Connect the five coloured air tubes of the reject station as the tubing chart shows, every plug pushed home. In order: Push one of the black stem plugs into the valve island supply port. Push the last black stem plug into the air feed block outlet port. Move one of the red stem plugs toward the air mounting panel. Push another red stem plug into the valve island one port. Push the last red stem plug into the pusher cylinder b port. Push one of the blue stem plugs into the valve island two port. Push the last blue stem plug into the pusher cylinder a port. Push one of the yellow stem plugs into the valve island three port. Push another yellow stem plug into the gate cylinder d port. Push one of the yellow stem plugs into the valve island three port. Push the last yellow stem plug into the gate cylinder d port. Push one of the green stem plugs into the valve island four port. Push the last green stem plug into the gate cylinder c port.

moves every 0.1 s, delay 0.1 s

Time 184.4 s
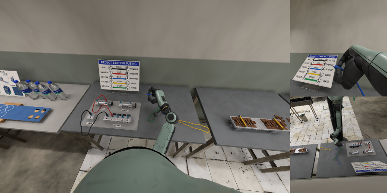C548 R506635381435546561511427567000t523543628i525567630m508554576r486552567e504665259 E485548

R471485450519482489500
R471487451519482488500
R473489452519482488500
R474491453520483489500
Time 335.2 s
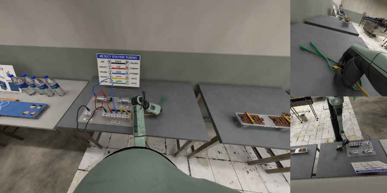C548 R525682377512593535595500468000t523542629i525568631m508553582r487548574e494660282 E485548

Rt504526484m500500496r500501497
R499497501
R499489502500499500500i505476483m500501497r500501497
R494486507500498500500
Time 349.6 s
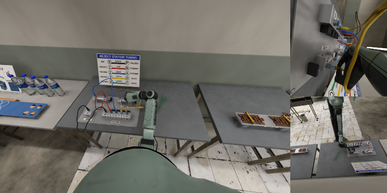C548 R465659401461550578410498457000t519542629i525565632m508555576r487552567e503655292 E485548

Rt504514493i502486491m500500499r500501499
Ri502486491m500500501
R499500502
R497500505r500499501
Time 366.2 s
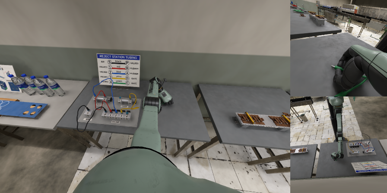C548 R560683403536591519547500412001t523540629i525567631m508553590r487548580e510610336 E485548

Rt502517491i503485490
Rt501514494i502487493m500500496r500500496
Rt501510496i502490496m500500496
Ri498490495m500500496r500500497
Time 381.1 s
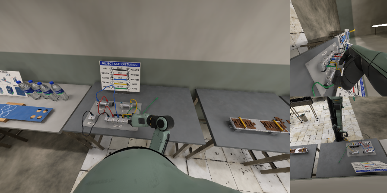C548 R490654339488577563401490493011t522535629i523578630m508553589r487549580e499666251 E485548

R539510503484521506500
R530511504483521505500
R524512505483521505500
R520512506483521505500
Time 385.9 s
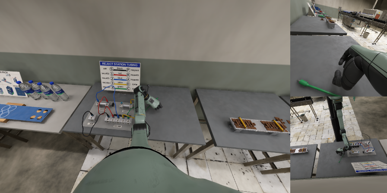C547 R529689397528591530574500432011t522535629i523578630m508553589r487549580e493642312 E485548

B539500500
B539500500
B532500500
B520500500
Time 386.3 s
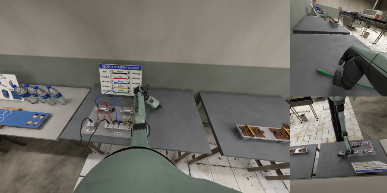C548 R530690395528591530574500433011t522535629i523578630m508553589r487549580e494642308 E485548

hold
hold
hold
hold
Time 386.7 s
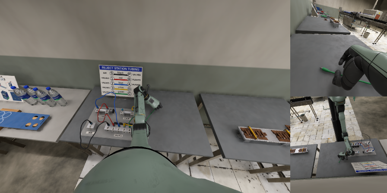C548 R530689397528591530574500432011t522535629i523578630m508553589r487549580e493642312 E485548

R499501502
hold
hold
hold
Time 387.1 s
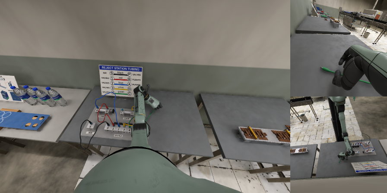C548 R530689396528591530574500432011t522535629i523578630m508553589r487549580e493642311 E485548

hold
hold
R506505507
R513509514500501500500
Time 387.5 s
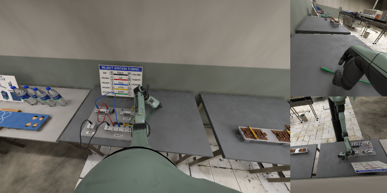C548 R530690397528591530574500433011t522535629i523578630m508553589r487549580e493642311 E485548

R516511518
R515514518500501500500
R511518514
R508520509500501500500
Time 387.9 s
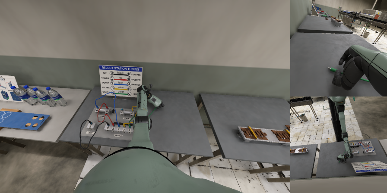C548 R536696404528591529573499431011t522535629i523578630m508553589r487549580e495635319 E485548

R505516504
R501510501
R499506500
hold
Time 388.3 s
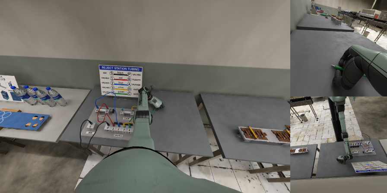C548 R538702406529591529572499431011t523535628i523578630m508553589r487549580e497628325 E485548

R500501500
hold
Rt499501500i500498500
Rt499504500i500495500
hold
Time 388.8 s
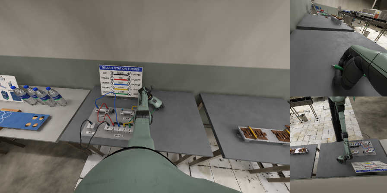C548 R538702406528591529572500431010t523536628i523577630m508553589r487549580e497628325 E485548

Ri501495500
Ri501495500
Rt500501501i501495500
Rt500502501i500495500
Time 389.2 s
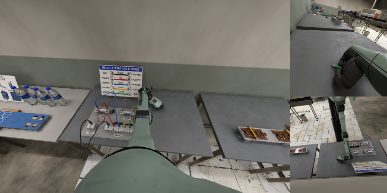C548 R538702406528591529572500431004t522539628i524571631m508553589r487549580e497628325 E485548

Rt500503500i500495500
Rt500503499i500496498r500500499
Rt501512493i502489492m500499497r500500496
Rt502520488i504481486m500499496
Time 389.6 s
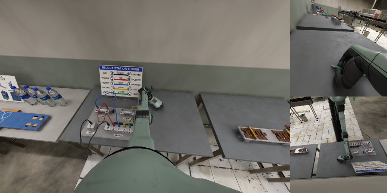C548 R538702406528591529572500431001t523540629i524567631m508553589r487549580e497628325 E485548

Rt503522488i505480486r500500496
Rt502519491i504482490m500500496r500500497
Rt501515493i503486492m500500496r500500497
Rt501511495i502489494m500500496r500500497
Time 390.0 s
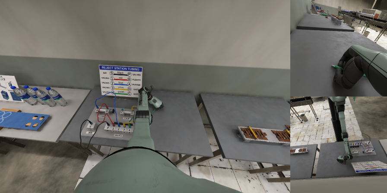C548 R538702406528591529572499431000t523542628i525567630m508552585r487549575e497628325 E485548

Rt501513493i503487492m500500496r500500497
Rt501516492i503485491m500500496r500501497
R500500500t502519489i504482488m500500496r500501497
R500495500t503521488i505480487r500501497
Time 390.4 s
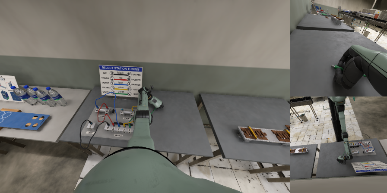C548 R538702406528591529572499431000t523542628i525566630m508552580r487549571e497628325 E485548

R500488500i504480487m500501498
R499481498500499501500t502517491i504484490m500501498r500501498
R497477496499497503500t501513494i502487493m500501497r500501497
R497474497495491507500t501512494i502488493m500501498r499501498
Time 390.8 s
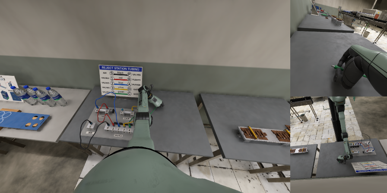C548 R538697406527592529573500431000t523542628i525566630m508553576r487550568e497631323 E485548

R498473499491484512500t502515492i503486491r499502499
R499475502490480515500t502517491i503484490m500501501
R499478503491478515500t502519489i504482488r500501501
R499478503492476513500t503522487i504480486
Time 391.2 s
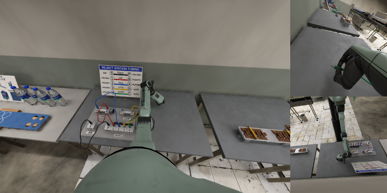C548 R536686405506597522585507448000t522542628i525566630m508554575r486552566e500635319 E485548

R499478501493475512500t503521488
R498477501495474511500t502517491i503484490
R499477500496473510500t502516491
R498478499497473509500t502517491
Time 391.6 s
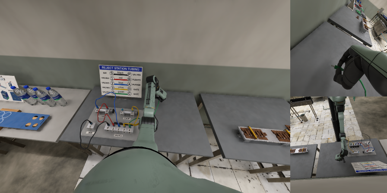C548 R534676405481598509596520482000t522542628i525566630m508555575r486552567e505635318 E485548

R496478498498473509500t503519489i504482488
R494480496499473507500t503521488i504480487
R493481496501472506500t503522487i504479486
R491482495501472506500i505479486
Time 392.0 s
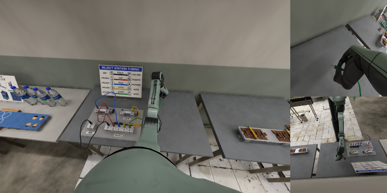C548 R532666404468595495592532522000t522542628i525566630m508555575r486552567e509636317 E485548

R491482494502472505500
R489484494503472504500
R488485493503472503500
R488485493504472503500
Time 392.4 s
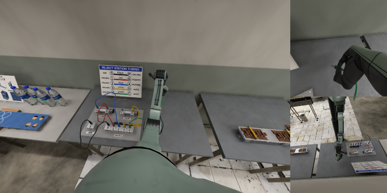C548 R527658401467593484571536560000t522542628i525566630m508555575r486552567e512637316 E485548

R487486493505472503500
R486487492506472502500
R485488492507473501500
R484489491507473501500
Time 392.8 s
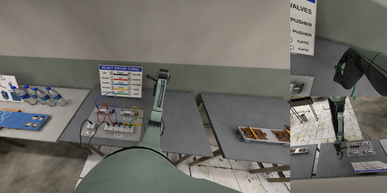C548 R521652397473594477538532587000t522542628i525566630m508555575r486552567e513639313 E485548

R484489491507474501500
R487491494506480501500
R491495496504486501500
R495498497502493501500
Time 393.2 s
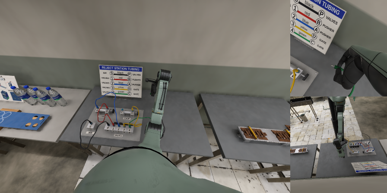C548 R515647394481596479502522598000t522542628i525566630m508555575r486552567e514641311 E485548

Rt503519489i504483489
Rt502515492i503486492m500500498r500500498
Rt501511494i502490494
R499500500500499500500t501510495i502491495m500500499r500500499
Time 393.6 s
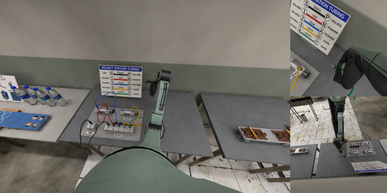C548 R514647393482596480496520598000t523542628i525566630m508555575r486552567e514641311 E485548

R496499498502493500500m500500501r500500501
R492499496504487499500
R488498493507482498500
R485497491509477497500
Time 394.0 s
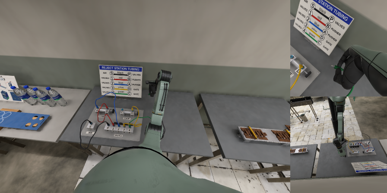C548 R512647392485597481486517598000t523542628i525566631m508555575r486552566e514642310 E485548

R485496490510475497500t502511494i502489494
R485496490511475498500t502514492i502487492r500499501
R485496491512476498500t502516491i502485490m500499501
R486496490512477497500t502519490i502483489
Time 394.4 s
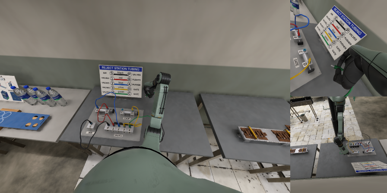C548 R506645389494600493452503588000t523542628i526566631m508555575r486552567e513645306 E485548

R485497490512477497500t502521488i502481487
R484498491513477497500t503523486i503479485
R483499492514477497500
R482499492515478497500
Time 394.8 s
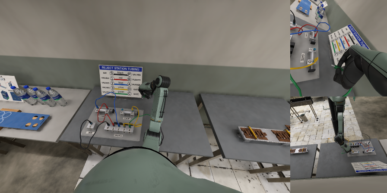C548 R499644385499599512424491564000t523542628i525566631m509554576r486551567e511648302 E485548

R481501492516478497500
R480502492516479498500
R479503492517480498500
R478504492518480498500
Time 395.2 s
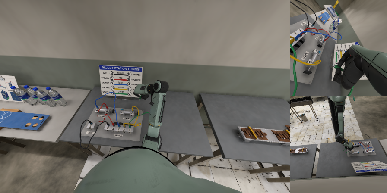C548 R491644383496593536407484532000t523542628i525566631m509554576r486551567e509652296 E485548

R476505492519481498500
R474506492520482499500
R473507491521484499500
R473509491522485499500
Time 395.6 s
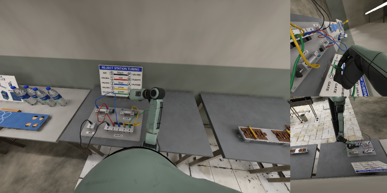C548 R479645380485579559402483498000t523542628i525566631m509554576r486551567e505657287 E485548

R471512491523485500500
R471516492522486500500
R475526496518490500500
R479535500513494500500
